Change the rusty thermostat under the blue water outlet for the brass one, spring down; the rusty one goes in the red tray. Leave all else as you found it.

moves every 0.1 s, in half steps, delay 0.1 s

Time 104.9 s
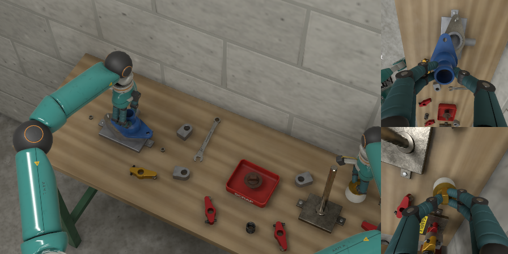C557 R608905463500600500511500599006t500490645i512513646m488513646e603831390 L444879509500600500547500588026t500523645i512480646m488480646e396818452

R500472500
R500462500e497480497
R500456500e497482499
R500456500
R500466500
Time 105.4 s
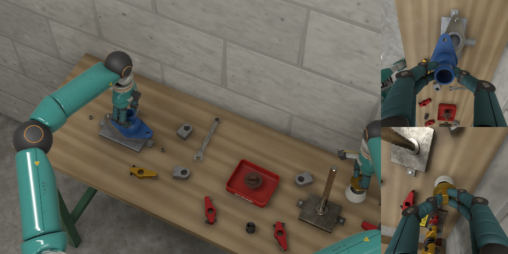C557 R608896463500600500511500599006t500490645i512513646m488513646e603828389 L444879509500600500547500588026t500523645i512480646m488480646e396818452

R500476500
R500486500
hold
hold
hold
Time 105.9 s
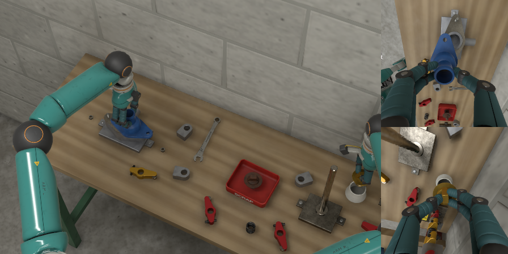C557 R608891463500600500511500599006t500490645i512513646m488513646e603827389 L444879509500600500547500588026t500523645i512480646m488480646e396818452

R491492504
R479482511
R459470522
R443464531
R424464541
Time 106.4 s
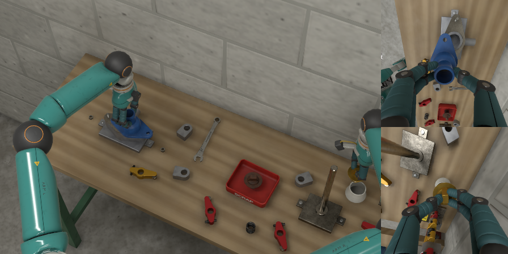C557 R602886467499600500511500599006t500490645i512513646m488513646e601826393 L444879509500600500547500588026t500523645i512480646m488480646e396818452

R412466548499498498500t500525486
R404474550499496498500e467490560
R398484547500490500500
R394492541501480502500
R390498534501470502500
